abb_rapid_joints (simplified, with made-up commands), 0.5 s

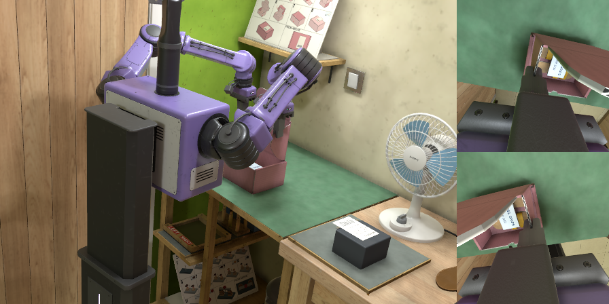R joints 131 6 45 81 -24 -76 81, 555 -42 211, 11 -2 -99, -18 -98 0, 2. L joints 122 28 56 83 -39 -85 62, 586 147 212, 12 -2 -99, -13 -99 0, 2. Torso joints 816. Base. Camera -941 -1041 864, 72 58 -38, 66 -75 10
T_ROB_R: MoveAbsJ [131.0,6.1,44.5,81.4,-23.6,-75.7,81.0], v10, fine, tool0;
T_ROB_R: g_MoveTo 2.1;
T_ROB_L: MoveAbsJ [121.8,27.8,55.8,83.4,-38.8,-85.5,62.3], v10, fine, tool0;
T_ROB_L: g_MoveTo 2.1;
Set_torso [815.6];
Set_base [0.0,0.0,0.0];

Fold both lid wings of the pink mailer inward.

T_ROB_R: MoveAbsJ [141.4,1.1,39.7,98.6,-39.6,-55.8,97.3], v150, fine, tool0;
T_ROB_R: g_MoveTo 0.0;
T_ROB_L: MoveAbsJ [127.9,36.4,51.3,105.0,-61.8,-68.1,77.8], v200, fine, tool0;
T_ROB_L: g_MoveTo 0.2;
Set_torso [816.7];
Set_base [-0.1,0.0,0.0];
